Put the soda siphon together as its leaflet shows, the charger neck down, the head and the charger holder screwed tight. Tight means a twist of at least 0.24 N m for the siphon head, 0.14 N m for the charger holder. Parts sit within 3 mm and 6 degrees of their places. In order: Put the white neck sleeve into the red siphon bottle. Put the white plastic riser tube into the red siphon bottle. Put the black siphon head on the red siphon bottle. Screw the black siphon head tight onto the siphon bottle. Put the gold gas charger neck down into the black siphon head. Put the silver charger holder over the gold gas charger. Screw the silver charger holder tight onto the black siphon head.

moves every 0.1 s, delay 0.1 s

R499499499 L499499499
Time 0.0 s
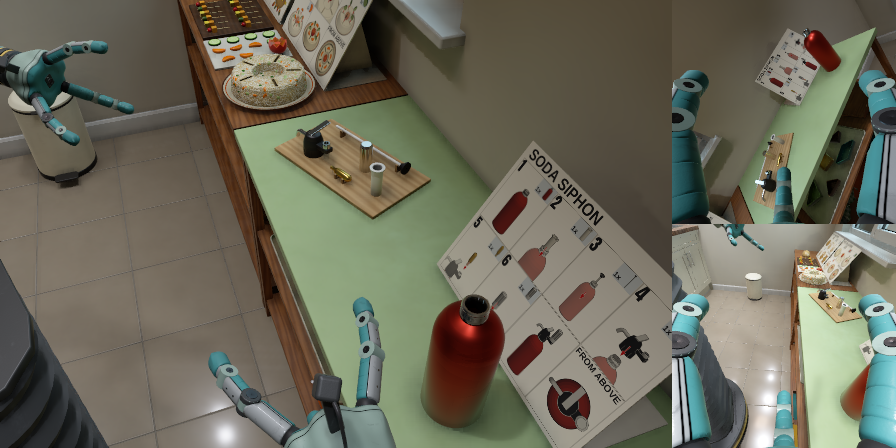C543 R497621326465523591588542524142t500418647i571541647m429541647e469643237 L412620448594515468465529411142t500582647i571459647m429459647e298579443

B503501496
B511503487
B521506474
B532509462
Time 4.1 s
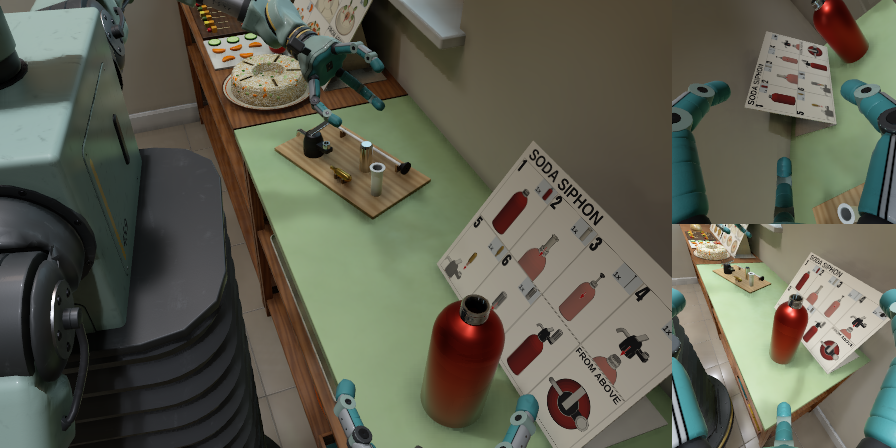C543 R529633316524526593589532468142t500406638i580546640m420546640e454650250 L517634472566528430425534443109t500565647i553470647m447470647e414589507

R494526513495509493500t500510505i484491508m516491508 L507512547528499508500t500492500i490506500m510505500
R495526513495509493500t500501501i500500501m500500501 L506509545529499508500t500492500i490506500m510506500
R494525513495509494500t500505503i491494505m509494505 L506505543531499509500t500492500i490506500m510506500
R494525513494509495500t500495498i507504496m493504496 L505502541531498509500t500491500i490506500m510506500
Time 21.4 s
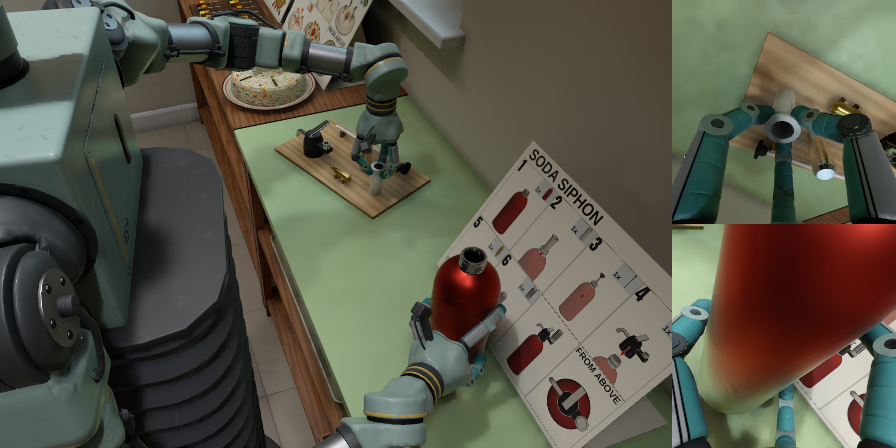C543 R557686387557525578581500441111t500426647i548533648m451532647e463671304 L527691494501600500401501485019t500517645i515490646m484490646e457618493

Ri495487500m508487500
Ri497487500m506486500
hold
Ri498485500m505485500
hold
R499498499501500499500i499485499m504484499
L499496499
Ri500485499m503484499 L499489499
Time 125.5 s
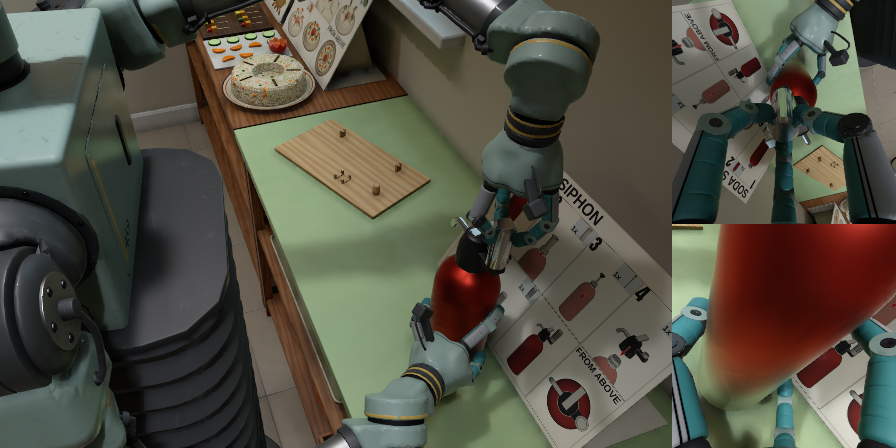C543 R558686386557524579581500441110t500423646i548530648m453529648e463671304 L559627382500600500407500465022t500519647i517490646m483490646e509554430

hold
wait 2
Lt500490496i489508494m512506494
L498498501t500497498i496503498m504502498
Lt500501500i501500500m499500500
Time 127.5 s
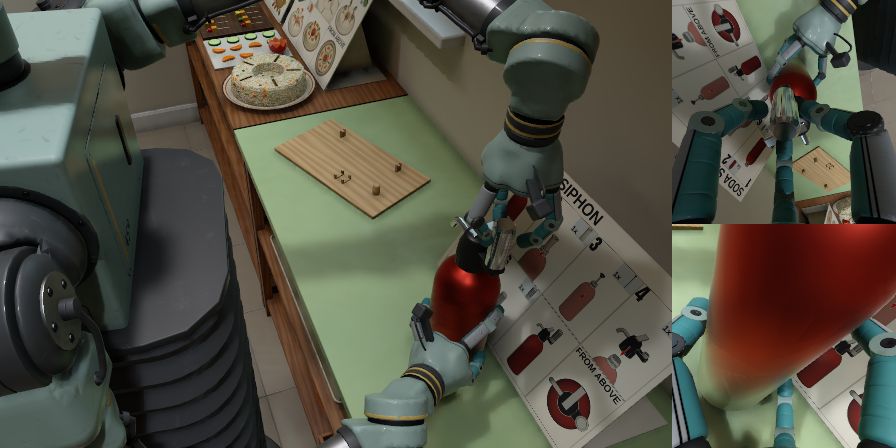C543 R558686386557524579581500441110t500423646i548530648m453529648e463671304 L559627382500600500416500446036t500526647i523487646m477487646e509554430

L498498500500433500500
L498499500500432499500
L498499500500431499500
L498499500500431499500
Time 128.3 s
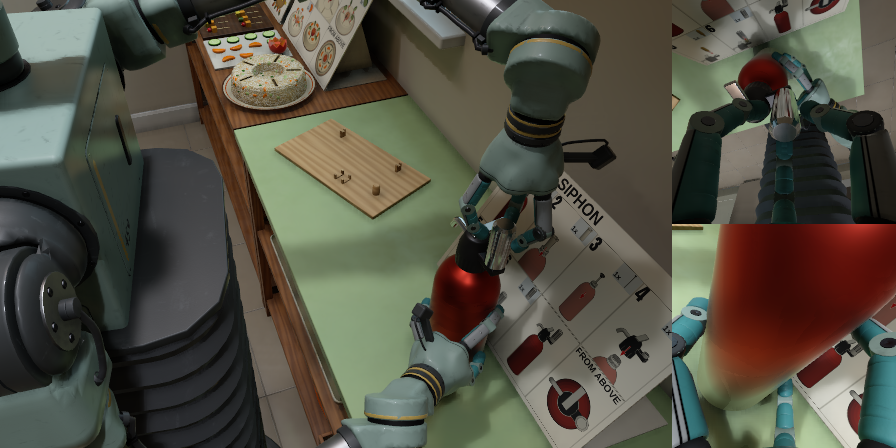C543 R558686386557524579581500441110t500423646i548530648m453529648e463671304 L559627382500600500559500419036t500526647i523487646m477487646e509555430

L498498500500431499500
L498498500500432499500
L498499500500432500500
L498499500500432500500
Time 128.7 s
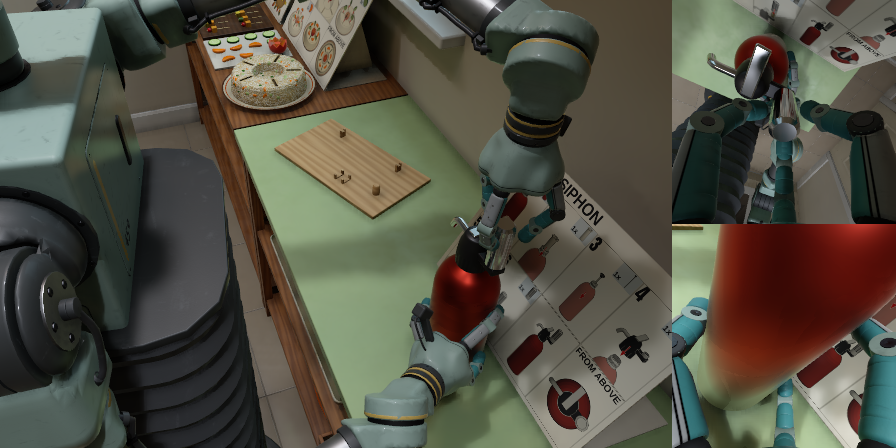C543 R558686386557524579581500441110t500423646i548530648m453529648e463671304 L559627381501600500599499489036t500526647i523487646m477487646e509555431

L499499500500432500500
L499499500500432500500
L498499500500431500500
L498499500500431499500
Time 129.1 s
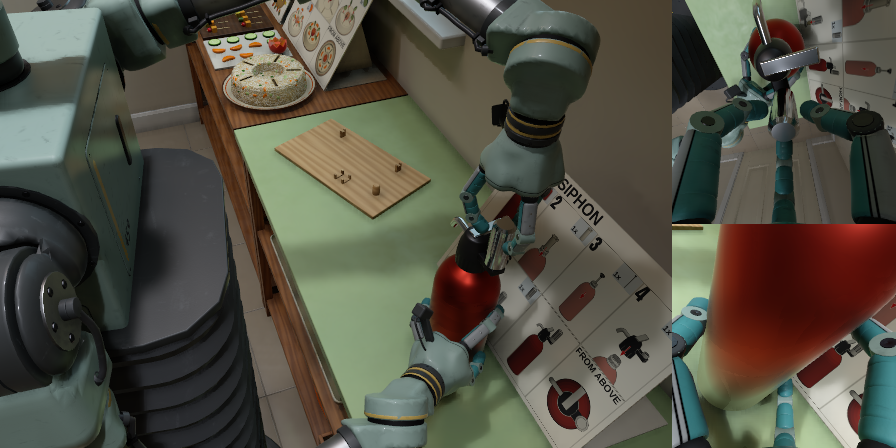C543 R558686386557524579581500441110t500423646i548530648m453529648e463671304 L559627381500600500575500566036t500526647i523487646m477487646e510555431

L498499501500432499500
L498499501500434499500
L498499500499441500500
L499498500499452500500t500496500i497502500m503501500
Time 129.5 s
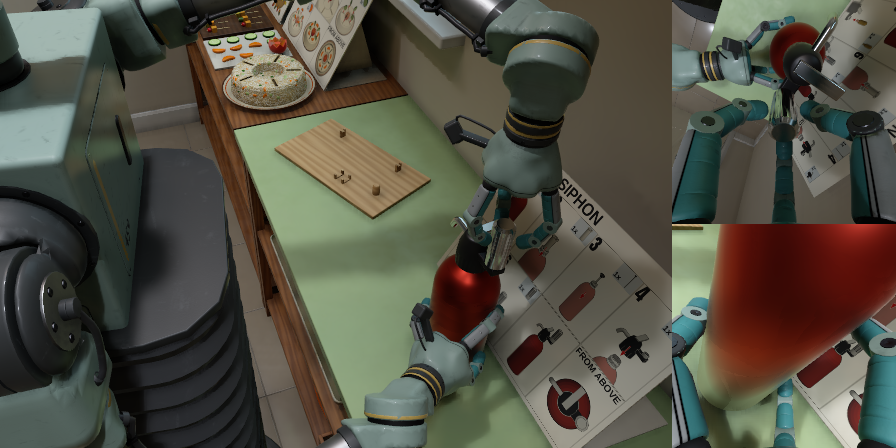C543 R558686386557524579581500441110t500423646i548530648m453529648e463671304 L559627382500600501502499600036t500526647i523487646m477487646e510556431

L499498500500470500500t500495500i496502500
L499498500500485500500t500495500i496502500m503502501
Lt500495500i496502500m503502501
Lt500497500i496502500m504502500
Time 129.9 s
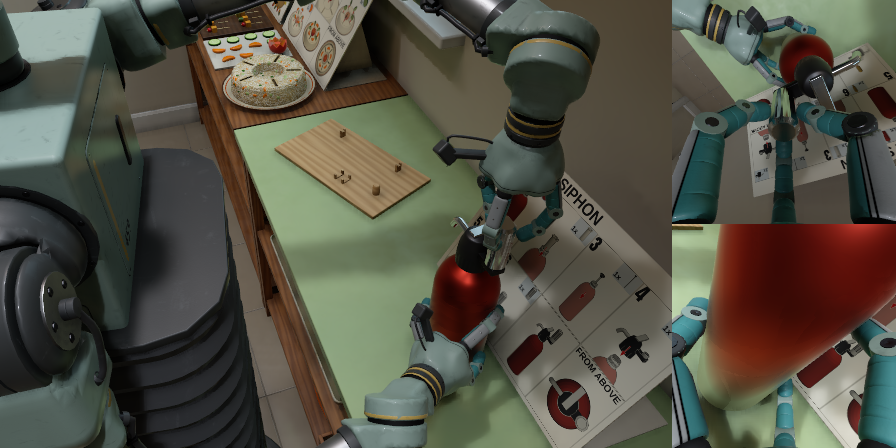C543 R558686386557524579581500441110t500423646i548530648m453529648e463671304 L559627381500600500459500591029t500522647i520489646m480488646e510556431

L498499501500501500500t500500499i499500500m505503500
L498499501500504500500m503501500
L498499500500517500500t500493497i493504497m506503497
L498499500500533500500t500488496i488507494m511506494
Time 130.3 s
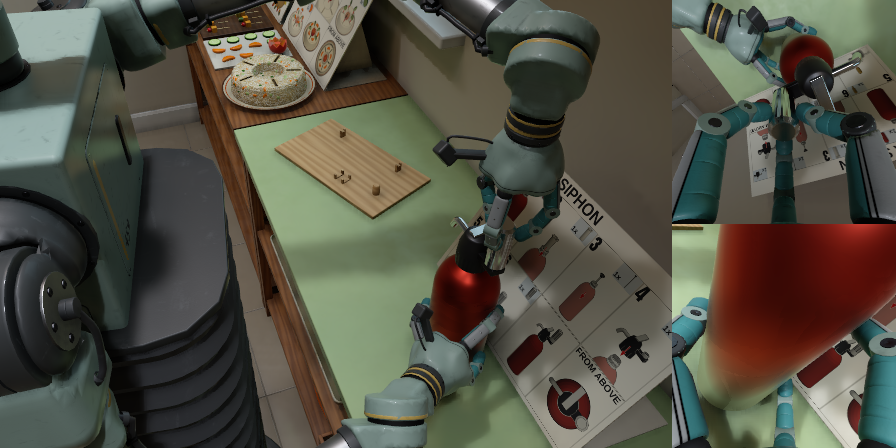C543 R557686386557524579581500441110t500423646i548530648m453529648e463671304 L559627381500600500460500591027t500522647i519489647m482490647e510556431

L498499500500551500500t500490497m510505495
L498499500500562500500t500490497i488509494m512506494
L498499500500568500500m512505494
L498499500500571500500t500489496i487510493m514506493
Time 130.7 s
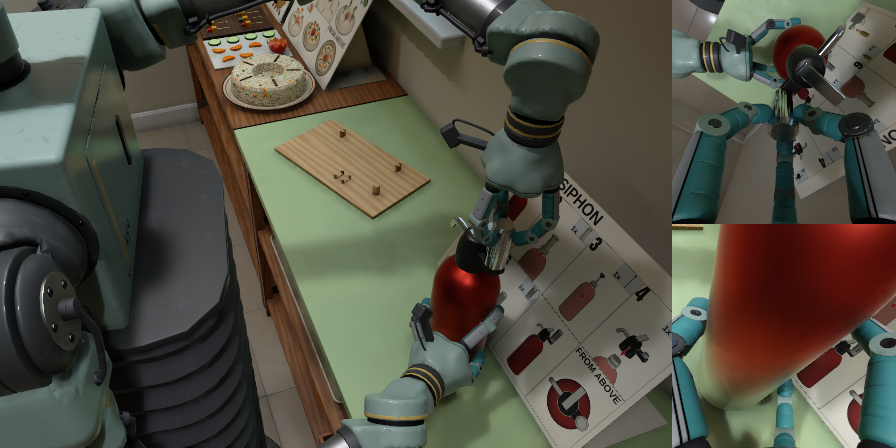C543 R557686386557524579581500441110t500423646i548530648m453529648e463671304 L559627381500600500511500599024t500519646i517489646m482491647e510556431

L498499500500571500500t500488495i486511492m516507492
L498499501500572500500t500487494i484512491m518507491
L498499501500571500500
L498499501500571500500
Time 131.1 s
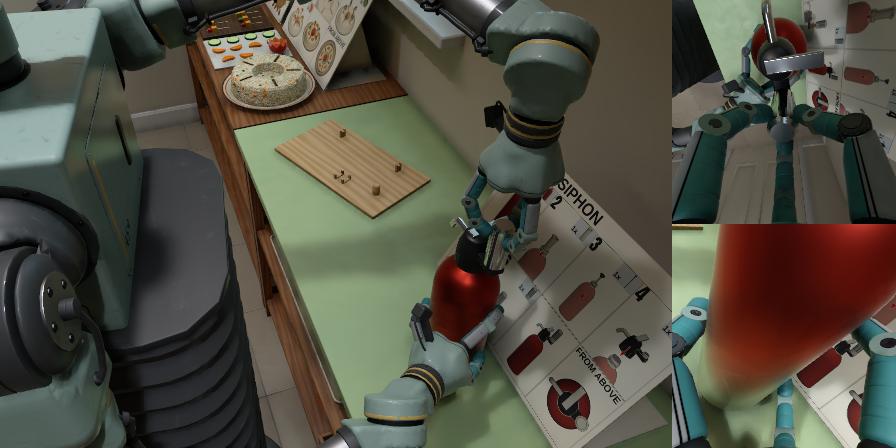C543 R557686386557524579581500441110t500423646i548530648m453529648e463671304 L559627381500600500582500557023t500519647i517489646m482491646e510556431

L498499501500571500500i484513491
L498499501500572500500
L498499501500572500500
L498499501500571500500
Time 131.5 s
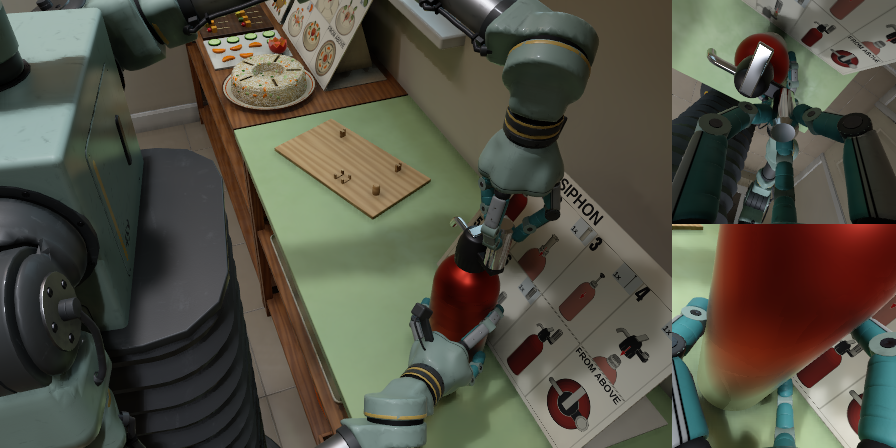C543 R557686386557524579581500441110t500423646i548529648m453529648e463671304 L559628381500600500597500474023t500518646i517489646m482491646e509555431

L499499501500571500500
L499499501500571500500
L499499501500572500500
L499499501500572500500
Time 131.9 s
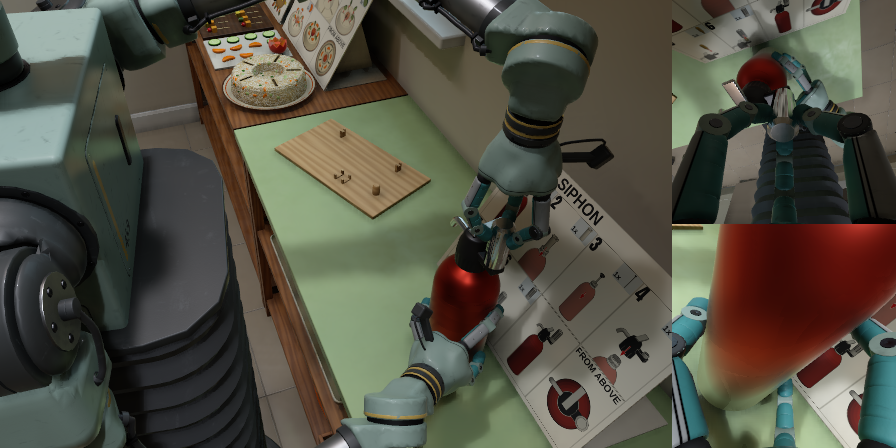C543 R557686386557524579581500441110t500423646i548530648m453529648e463671304 L559628381500600500543500410023t500519646i517489646m483491646e509555431

L499499501500571500500
L499499501500571500500
L499499501500571500500
L499499500500570500500
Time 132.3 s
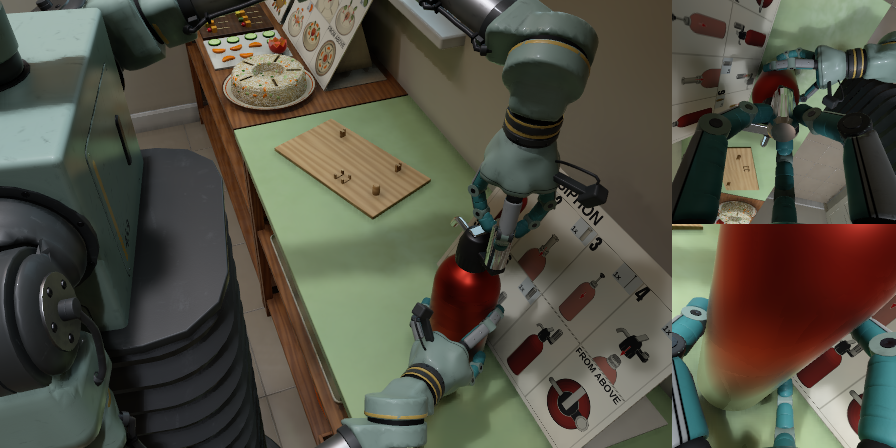C543 R558686386557524579581500441110t500423646i548530648m453529648e463671304 L559628382500600500459500409023t500519646i517490646m483491646e509555431

L499499500500563500500i485512491m518506491
L499499500500552500500
L499499501500533500500
hold
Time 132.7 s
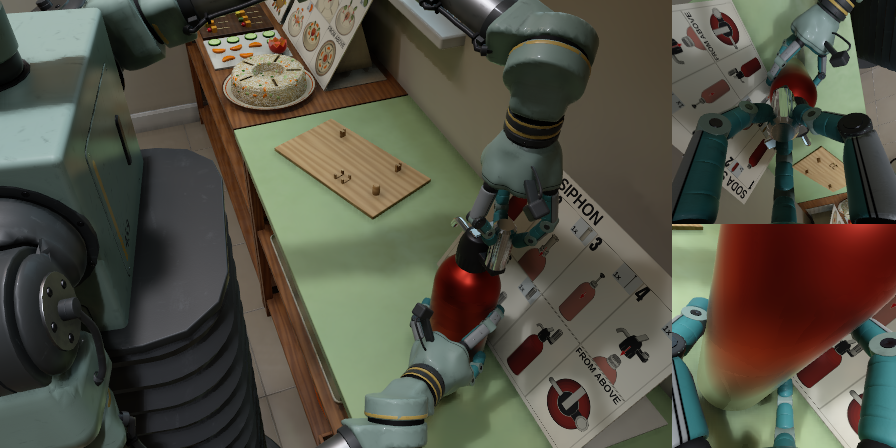C543 R558686386557524579581500441110t500423646i548530648m453529648e463671304 L559628381500600500407500463023t500519646i518490646m483490646e509555430

hold
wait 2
Lt500494497i492506496m509503496
L499498500t500499500i499500500m501500500
Lt500501500i501499500m499499500
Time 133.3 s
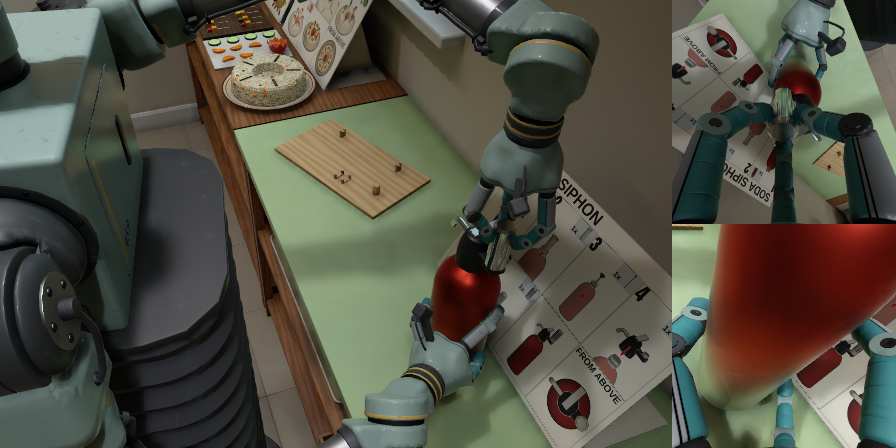C543 R558686386557524579581500441110t500423646i548530648m453529648e463671304 L559628382500600500403500476025t500520647i519489647m482490647e509555430

Lt500502500i502499500m498498500
Lt500503500i503499500m497498500
Lt500505500i504498500m496497500
Lt500506499i503498500m496498500
Lt500503500
Lt500501500
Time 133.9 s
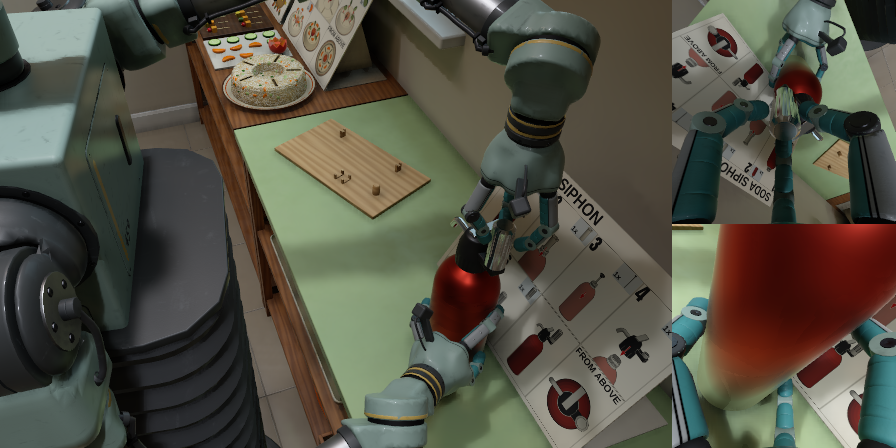C543 R557686386557524579581500441110t500423646i548530648m453529648e463671304 L559628382500600500403500476035t500526647i522487647m478487647e509555430

hold
L498499500500497500500
L498499500500490499500
L498499500500476499500
L498498501500459500500
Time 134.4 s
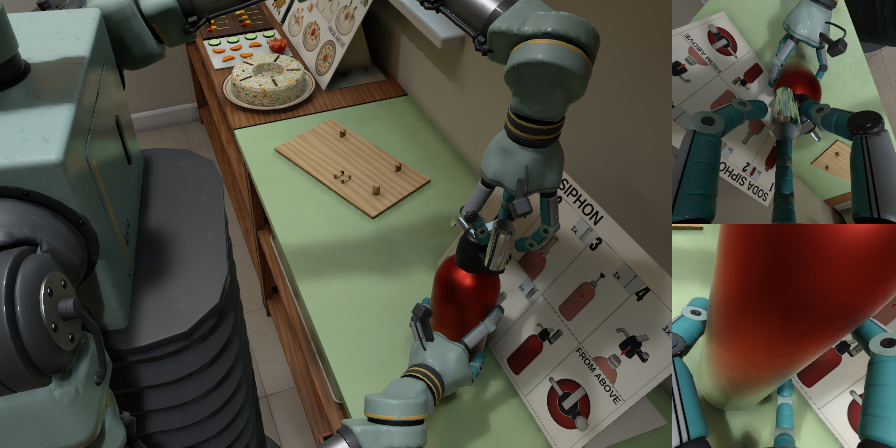C543 R557686386557524579581500441110t500423646i548530648m453529648e463671304 L559628381500600500404500472037t500527647i523487647m477487647e509555430

L498498501500446500500
L498499500500438500500
L498499500500434500500
L498499500500432500500
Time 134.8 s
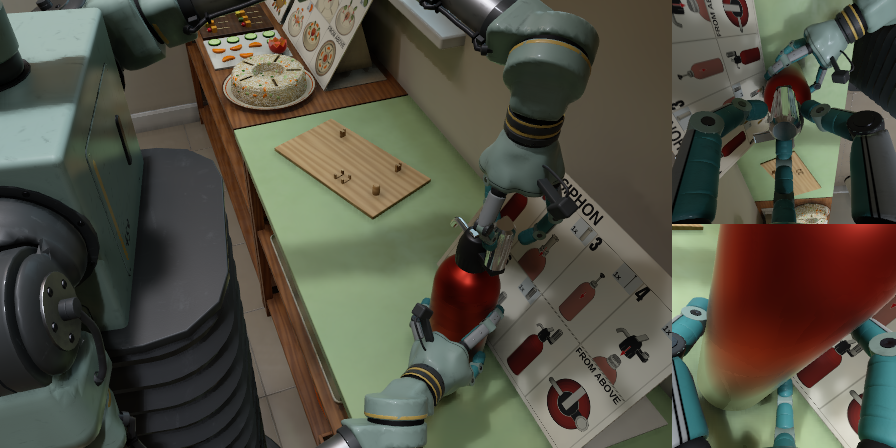C543 R557686386557524579581500441110t500423646i548530648m453529648e463671304 L559628382500600500435500424037t500527647i523487647m477487647e509555430

L498498500500432500500
L498499500500432500500
L498499500500432500500
L499499500500432499500
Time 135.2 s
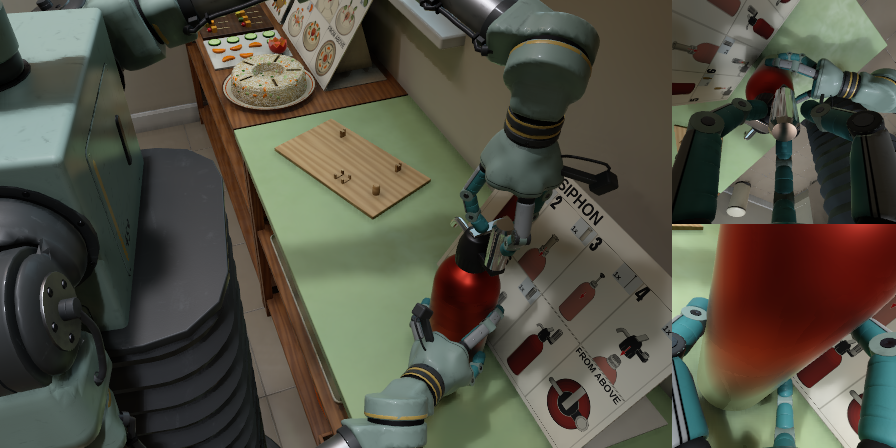C543 R557686386557524579581500441110t500423646i548530648m453529648e463671304 L559628381500600500511500401037t500527647i523487647m477487647e509555430

L499498501500432499500
L498499500500432500500
L498499500500432500500
L498499500500433500500
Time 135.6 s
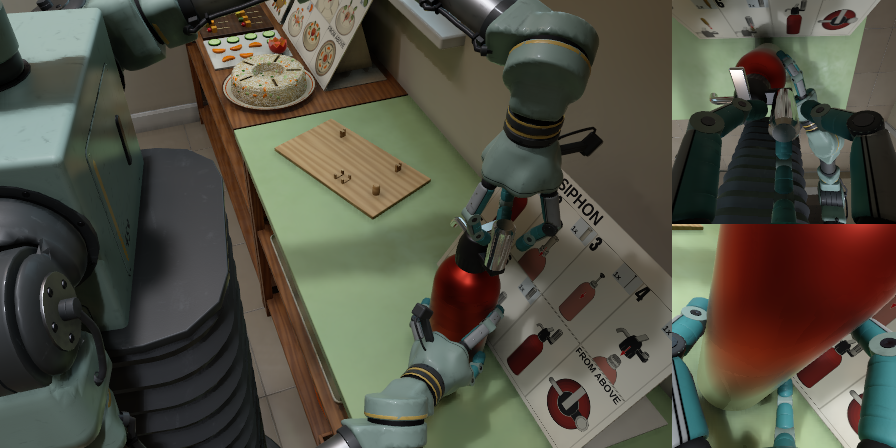C543 R557686386557524579581500441110t500423646i548530648m453529648e463671304 L559628382500600500581500441037t500527647i523487647m477487647e509555431

L498499500500433500500
L498499501500432500500
L498499501500432500500
L498498500500432500500e500499497
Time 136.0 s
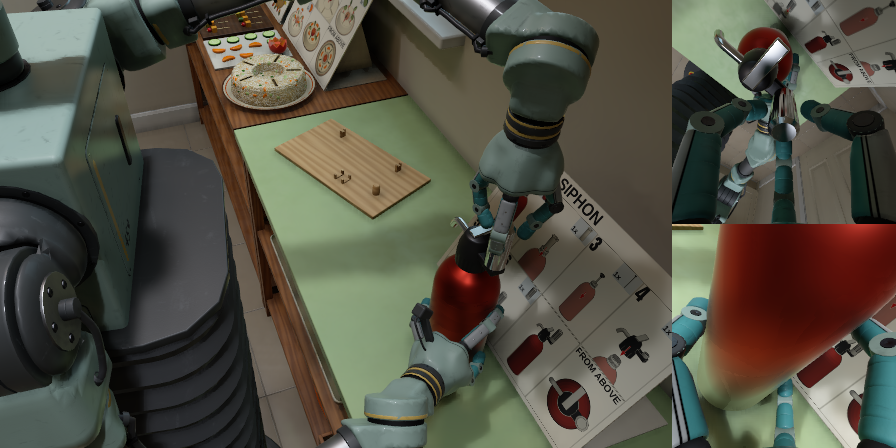C543 R557686386557524579581500441110t500423646i548530648m453529648e463671304 L559628381500600500598500519037t500527647i523487647m477487647e510556431

L498499500500432500500
L498498500500432500500
L499499500500432500500
L499499500500432500500
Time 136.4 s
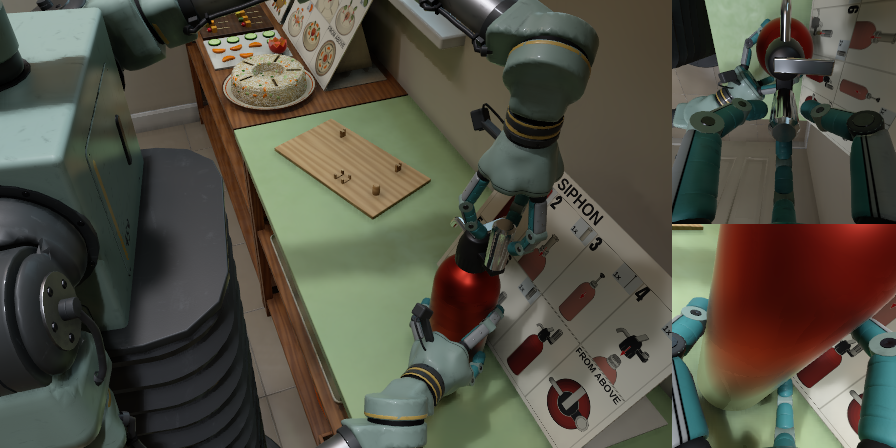C543 R557686386557524579581500441110t500423646i548530648m453529648e463671304 L559628381500600500553500585037t500527647i523487647m477487647e509555431

L499499500500438500500
L498499500500447500500
L498498500500462500500t500494500i495503500m504503500
L498498501500478500500
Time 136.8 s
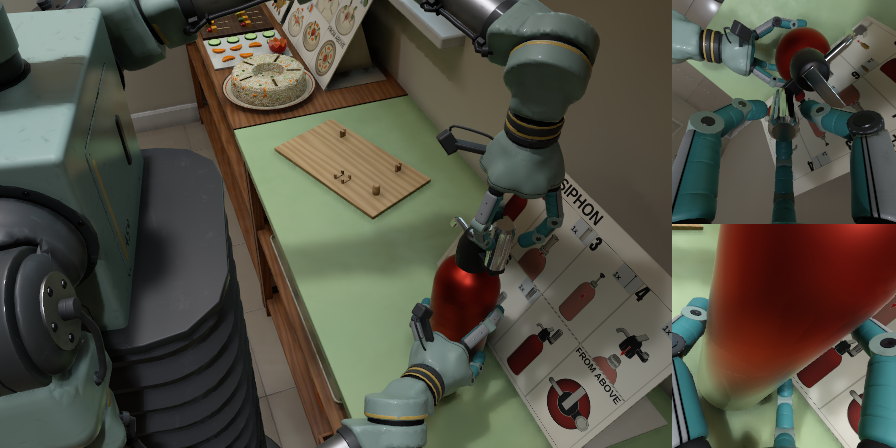C543 R557686386557524579581500441110t500423646i548530648m453529648e463671304 L559628381500600500480500598037t500527647i523487647m477487647e510556431

Lt500494500i495503500m504503500
Lt500494500i495503500m505502500
L498499500t500499500i499501500m505502500
Lt500498499i498501499m501500499
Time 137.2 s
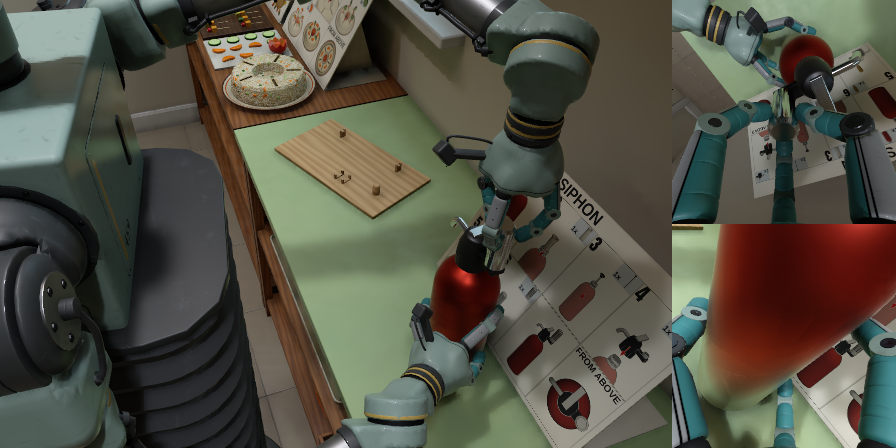C543 R557686386557524579581500441110t500423646i548530648m453529648e463671304 L559628382500600500461500592026t500520647i518489648m481489647e510556431

L499499500500509499500t500489495i487508493m512507494
L498500500500524500500t500482491i478513487m520512488
L498499500500541500500t500481491i477513486m522512487
L498499500500555500500i478513487
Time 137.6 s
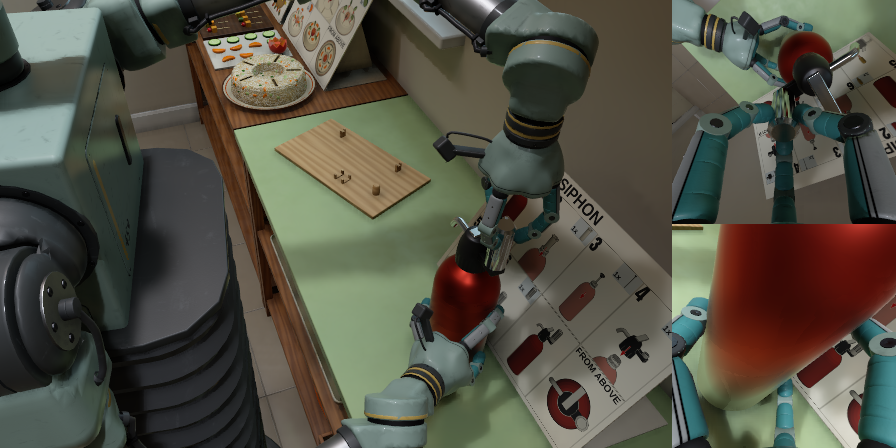C543 R557686386557524579581500441110t500423646i548530648m453529648e463671304 L559628381500600500477500597022t500519646i517490646m483491646e509556431

L498498500500564500500i479513487
L498498500500568500500
L498498500500569500500t500480490i476515485m524513485
L498499500500569500500t500478488i474517482m526515482
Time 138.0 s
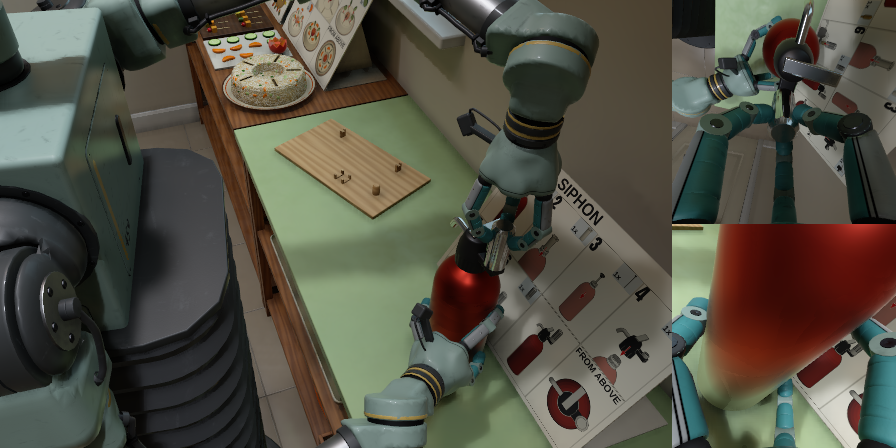C543 R557686386557524579581500441110t500423646i548530648m453529648e463671304 L559628381500600500550500586022t500518646i517490646m483490646e509555431

L498499501500569499500t500476486i471518479m529516479
L498498501500569500500m529516480
L498498501500569500500
L499498500500569500500t500477487
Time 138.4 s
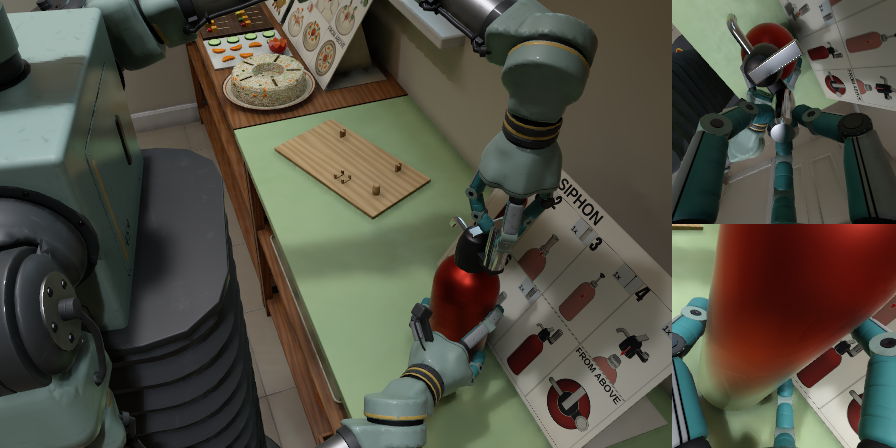C543 R557686386557524579581500441110t500423646i548529648m453529648e463671304 L558628382500600500598500520022t500518646i517490646m483490646e509555431

L499499500500569500500
L499499501500569500500
L498498501500569500500
L498498501500569500500
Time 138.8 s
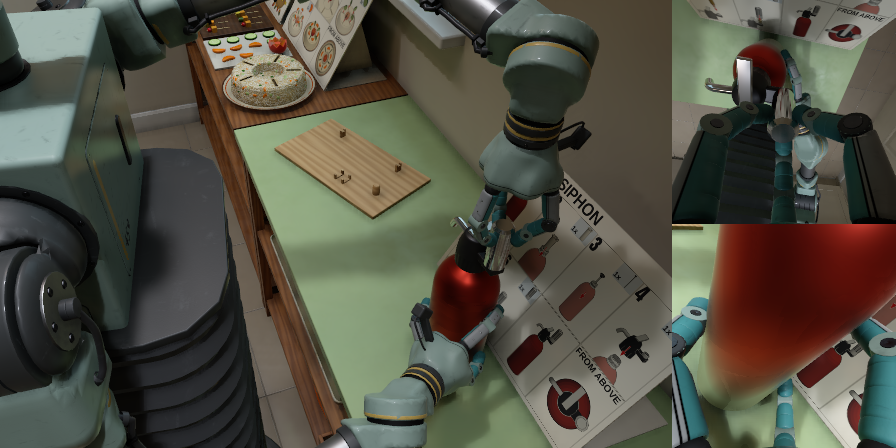C543 R557686386557524579581500441110t500423646i548530648m453529648e463671304 L559628381500600500581500441022t500518646i517490646m483490646e509555430

L498498501500569500500
L499498501500569500500
L499499501500566500500
L499499501500559500500
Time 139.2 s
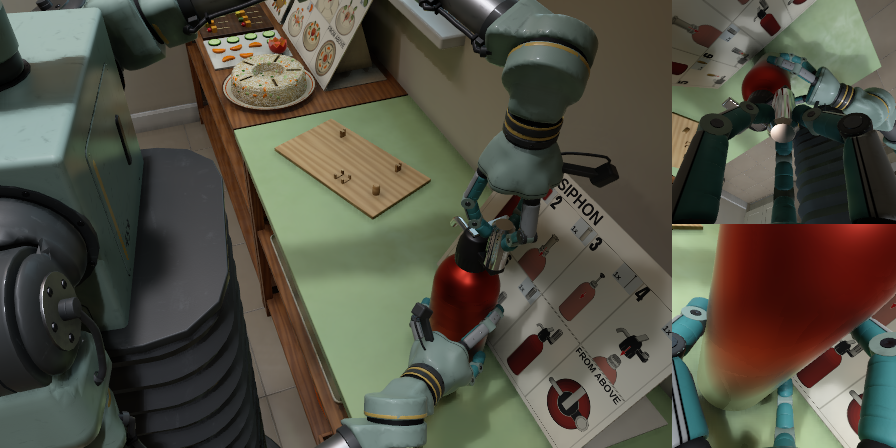C543 R557686386557524579581500441110t500423646i548530648m453529648e463671304 L559628382500600500510500401022t500518646i517490646m483490646e509555430

L498498501500548500500
L498498501500537500500t500479489i474516482m525515483
L499498501500529500500t500483492i479514487m521512488
L499498500500526500500t500481490i477516485m524512485
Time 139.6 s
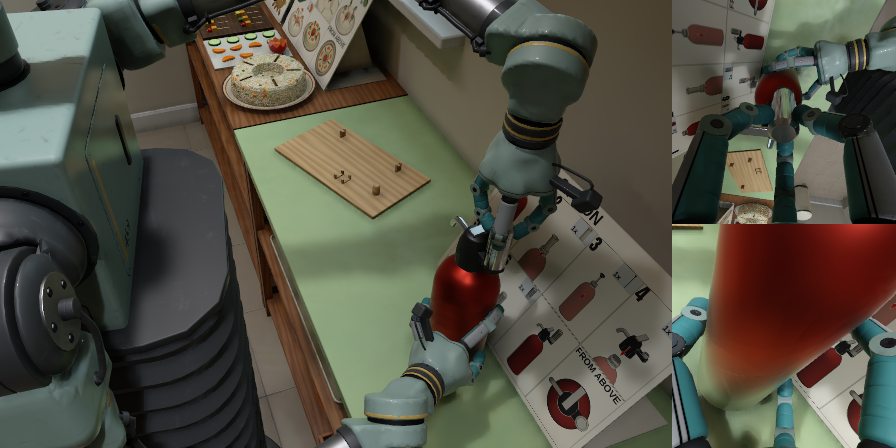C543 R557686386557524579581500441110t500423646i548529648m453529648e463671304 L559628382501600500455500411022t500518646i516489646m482492646e509555430

L499499500500525500500t500478488i476518482m528513482
L498499500500525500500t500476486i474521480m532513479
L498499501500525500500m532511480
L498498501500525500500t500477487i475523480m533509480
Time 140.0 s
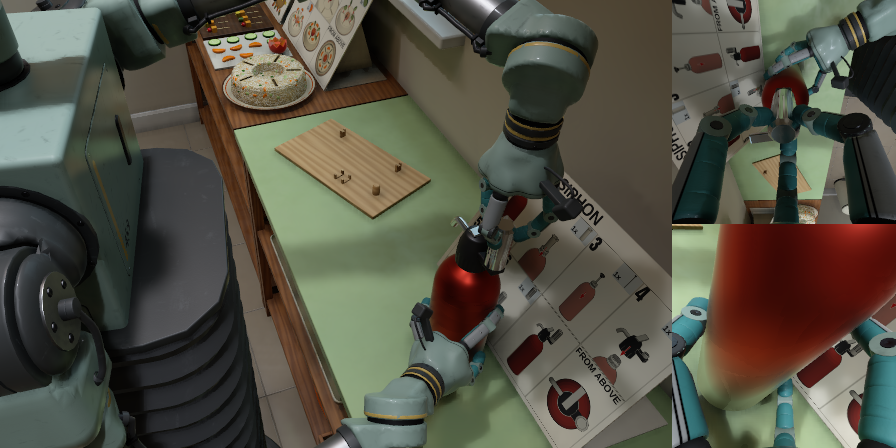C543 R557686386557524578581500441110t500423646i548530648m453529648e463671305 L559628381500600500430500428022t500518646i514487646m481495646e509555430

L499498501500524500500i476524480m533508480
L499498501500524500500i477525480m534507480
L499498500500523500500
L499498500500521500500i477527480m535505480
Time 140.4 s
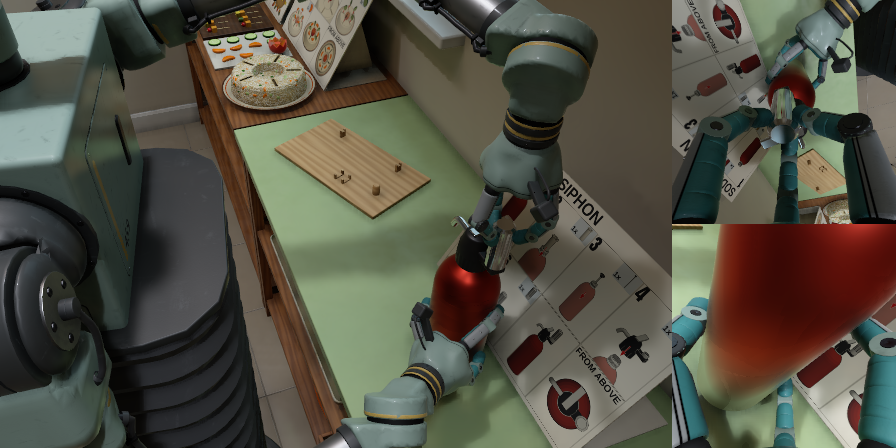C543 R558686386557525578581500441110t500423646i548530648m453529648e463671305 L559628382500600500413500451022t500518646i514487646m481496646e509555430

L499498500500516500500
Li478528479m535504479
hold
L498498501500502500500t499477487i479529479m536503479
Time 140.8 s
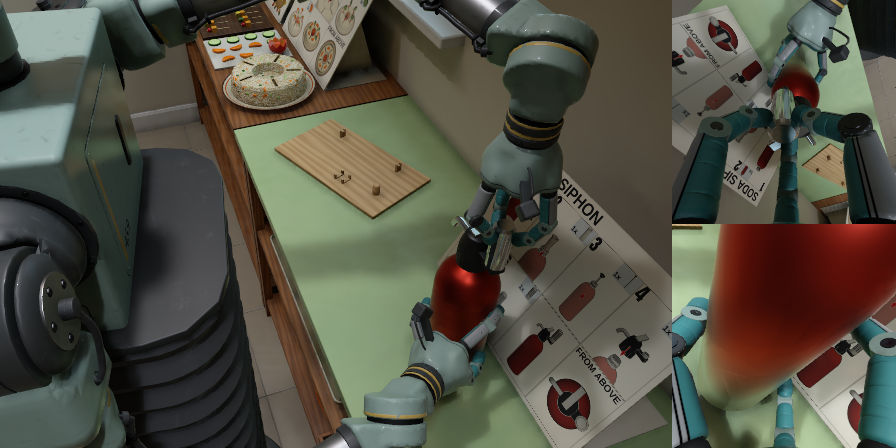C543 R558686386557525578581500441110t500423646i548530648m453529648e463671305 L559628381500600500406500466021t500518646i513487646m481496646e509555430

hold
Li479530479m536502480
hold
Rt500512503i499495500m502495500 Lt500488494i488516491m520502491
Rt500501500i500499500m500500501 Lt500499500i499500500m500501500
Rt500498500i501501500m499501500 L499497500t500501500i501499500m498500500
R498498499t500497500i503501500m497501500 L499496500t500502500i502499500m498499500
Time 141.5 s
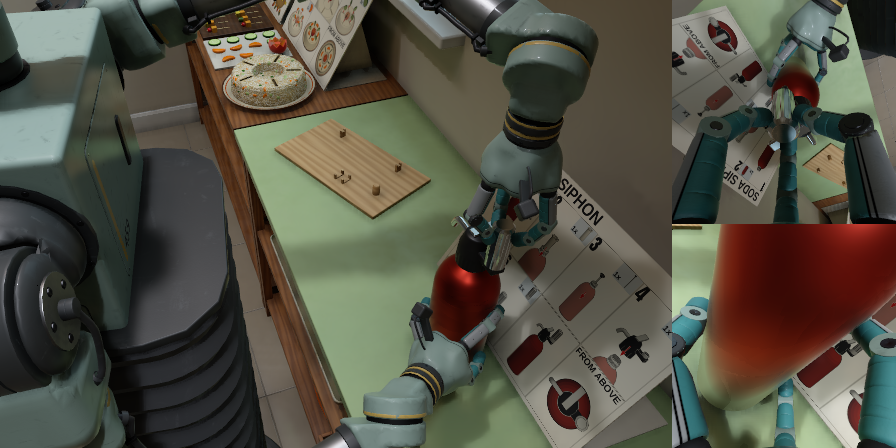C543 R557686386557524578581500441111t500421645i548531648m453530648e463671305 L559628382500600500406500467024t500519646i514486646m480495646e509555430

Rt500497500i504501500m496501500 L498493500t500503499i503499499m498498499
Rt500496500i511505500m488506500 L498488501t500507500i508498500m495495500
R498498500t500493499i520509499m480510500 L498481502500500498500t500508499i508498500m495494500
Rt500490495i524512494m475513494 L497474503499500496500t500514500i514495501m489490501
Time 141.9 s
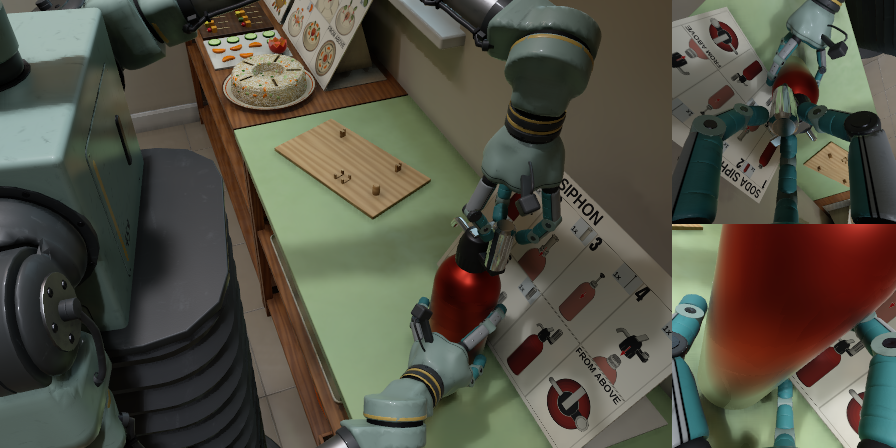C543 R557686386557524579581500441126t500416645i556534648m445533649e463671304 L559626382500600500405500468034t500525646i519484646m476492646e509554430

R498498499t500487492i521511491m479511491 L494473511498500491500t500520500i519492500m484487500
R496498497t500493495m487507492 L490477523495500484500t500523500i522490500m481486500
R493497492 L486483534493500479500t500516500
R488495486t500501501 L484486541492500476500i509496500m492494500
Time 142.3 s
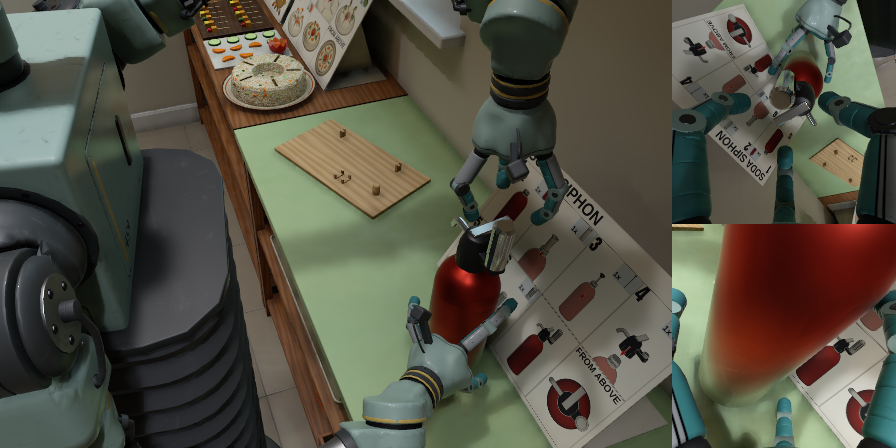C543 R557686385557524579581500441142t500404639i579546641m422546641e462671303 L558617386513599497406512467078t500548646i540476647m460478646e505547438

R484493480t500502501 L483487543491500475500
R481492475t500502501m499500500 L482488543491500474500
R479492473 L482488542492500474500
R478492472 L482488542492500474500
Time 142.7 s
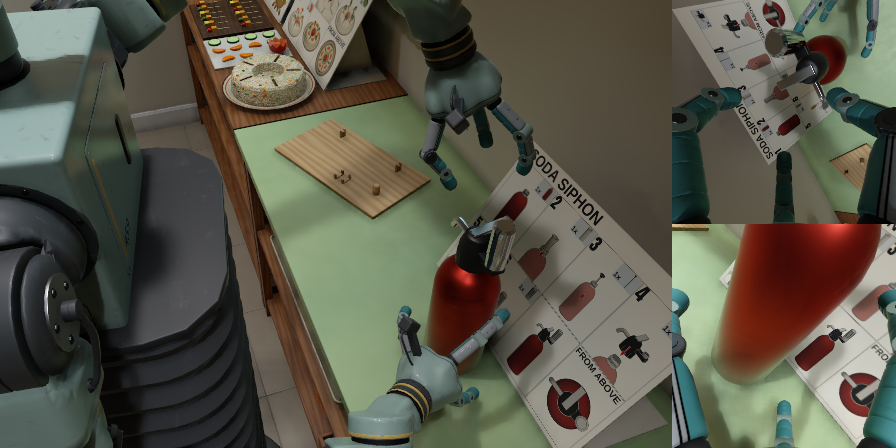C543 R551684378557524579581500441142t500406640i580547640m420547640e458671297 L553613401543589487414537465089t500552646i545474647m455474646e492545464

R479489472499500501500 L482488541493500475500
R480483474496500503500 L483489539495500477500
R481477475493500505500e489498485 L485490533497500482500
R482473475491500506500 L489492525498499487500
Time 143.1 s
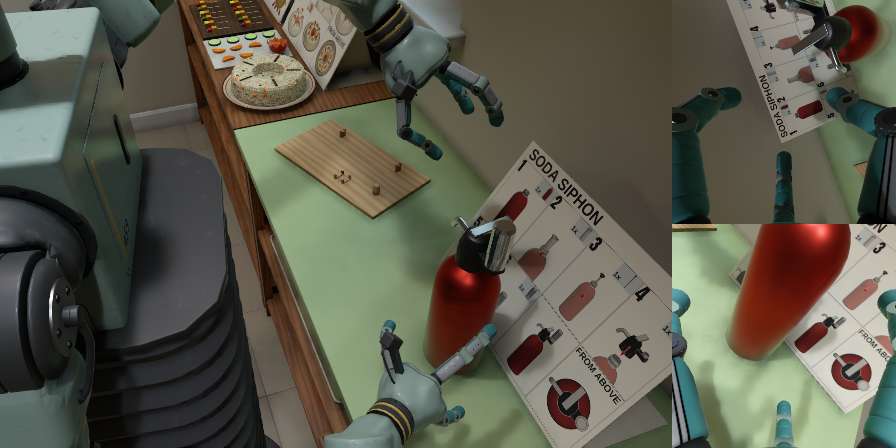C543 R544680369556527578581500441142t500406640i580547640m419547640e451671288 L548609416567571481428558461089t500552646i545474647m455474646e476551485

R485474477491500506500 L493494516499499492500
R487478481493500505500
R491485487495500504500 L498497501500500498500
R495492493 L499498499
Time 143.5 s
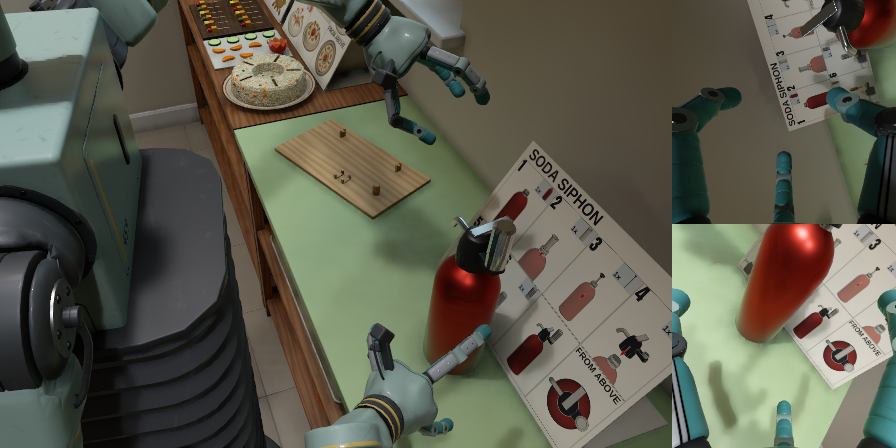C543 R539672361554539574581500441142t500406640i580547640m419547640e449669283 L546607421574564480434564460089t500552646i545474647m455474646e467556492

R498496497
hold
hold
hold
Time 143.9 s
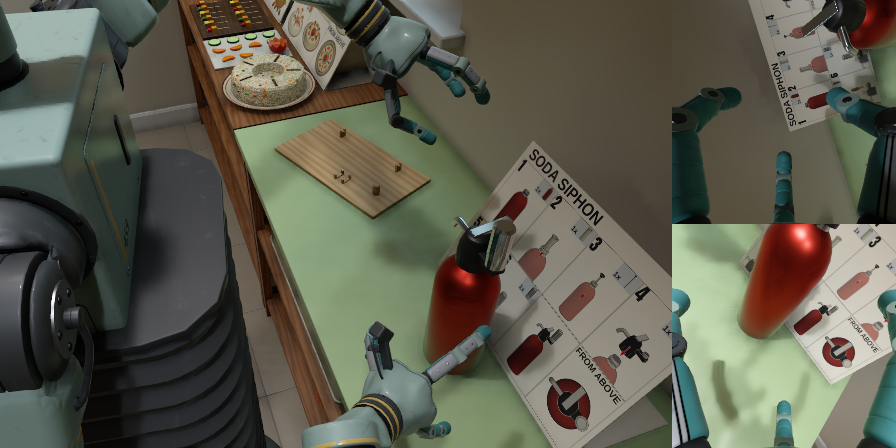C543 R538671360554541574581500441142t500406640i580547640m419547640e450669281 L546607421574564480434564460089t500552646i545474647m455474646e467556492

hold
R499498500 L500499498
hold
hold
R499499500 L499498499
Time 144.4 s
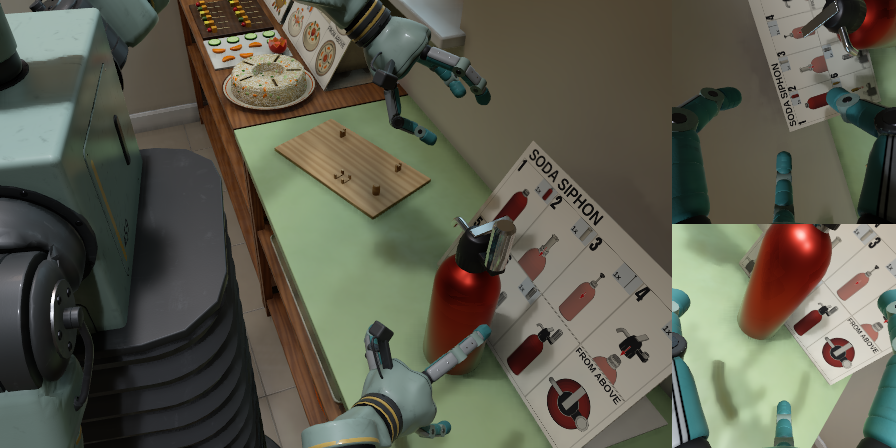C543 R538671360553541574581500441142t500406640i580547640m419547640e450669281 L546607421574564480434564460089t500552646i545474647m455474646e467556492

hold
R499499500
hold
hold
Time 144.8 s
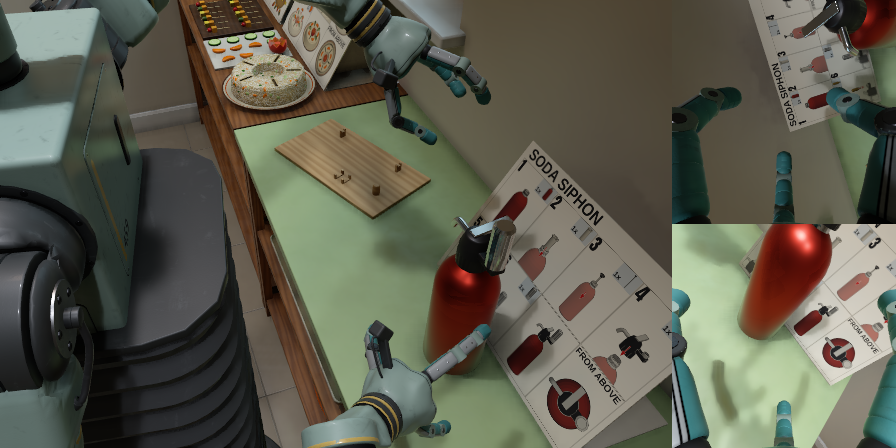C543 R538671360553541574581500441142t500406640i580547640m419547640e450669281 L546607421574564480434564460089t500552646i545474647m455474646e467556492

hold
hold
hold
hold
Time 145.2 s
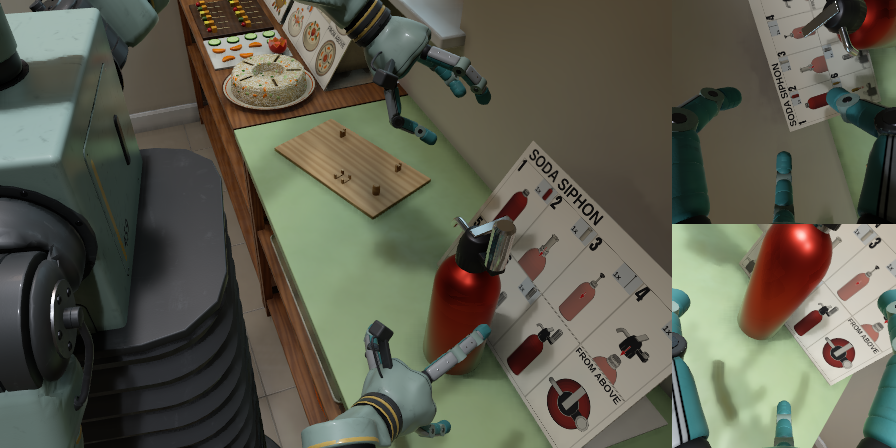C543 R538671360553541574581500441142t500406640i580547640m419547640e450669281 L546607421574564480434564460089t500552646i545474647m455474646e467556492

done
